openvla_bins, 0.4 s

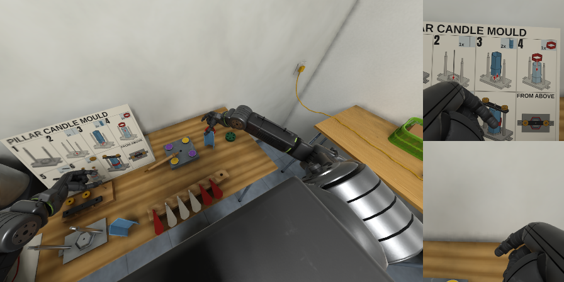R -33 -68 656, -64 55 53, -20 -79 58, 52, tips 13 -5 104, 12 83 105, 5 36 62, -8 34 56, -18 33 50. L -394 126 480, 49 5 87, 70 58 -43, 20, tips 13 -17 105, 13 -62 105, 6 -37 63, -8 -33 56, -18 -33 50. Base. Head -27 54. Camera 655, 0 -59 -81

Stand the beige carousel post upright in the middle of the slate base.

132 127 128 128 129 127 165 128 128 128 128 128 128 128 128 128 128 128 128 128 128 128 171 102 187 111 134 161 62 128 128 128 128 128 128 128 128 128 128 128 128 128 128 128 128 128 128 128 128
